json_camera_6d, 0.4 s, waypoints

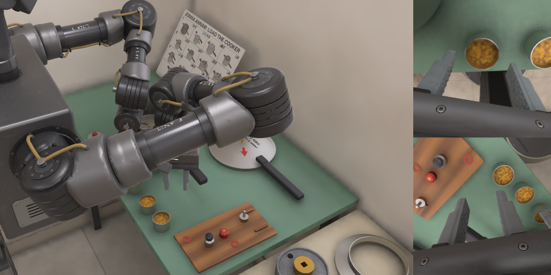R -77 119 1118, -3 78 62, -100 -3 -1, 35. L -219 105 1325, -4 78 62, 28 61 -74, 66. Base. Camera 988, 3 -78 -62
{"right": {"position": [-0.077, 0.119, 1.118], "rotation": [-0.010, 0.623, -0.782, -0.999, -0.032, -0.013], "gripper": 0.035}, "left": {"position": [-0.219, 0.105, 1.325], "rotation": [0.958, -0.147, 0.245, 0.283, 0.608, -0.742], "gripper": 0.066}, "base": [0.000, 0.000, 0.000]}

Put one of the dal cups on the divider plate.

{"right": {"position": [-0.077, 0.119, 1.119], "rotation": [-0.010, 0.623, -0.782, -0.999, -0.032, -0.013], "gripper": 0.035}, "left": {"position": [-0.220, 0.135, 1.350], "rotation": [0.959, -0.152, 0.240, 0.282, 0.605, -0.744], "gripper": 0.066}, "base": [0.000, 0.000, 0.000]}
